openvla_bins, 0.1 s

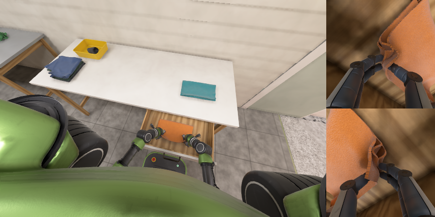R 180 263 869, -9 35 93, 55 80 -24, 2, tips 0 -15 145, 12 4 147, -12 4 147. L -24 222 890, 15 39 91, 84 -54 9, 1, tips 0 16 144, 12 -2 146, -12 -2 146. Base. Camera 1584, 0 -48 -88

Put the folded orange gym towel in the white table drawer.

128 128 128 128 128 128 0 128 128 128 128 128 128 128 128 128 128 128 128 128 128 128 0 128 128 128 128 128 128 128 128 128 128 128 128
